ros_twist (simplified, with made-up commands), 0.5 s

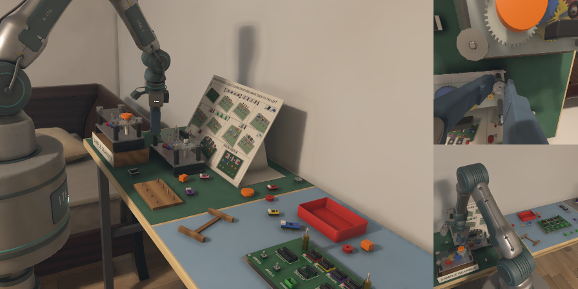R 396 377 902, -2 14 -99, -9 99 15, 22. Base. Camera 467 -1031 1363, 10 93 -35, 99 -9 5

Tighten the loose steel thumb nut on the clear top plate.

twist: {linear: {x: 0.007, y: 0.000, z: 0.000}, angular: {x: -0.01, y: 0.01, z: -0.51}}
gripper: {position: 0.016}
cmd_vel: {linear: {x: 0.000, y: 0.000}, angular: {z: 0.000}}
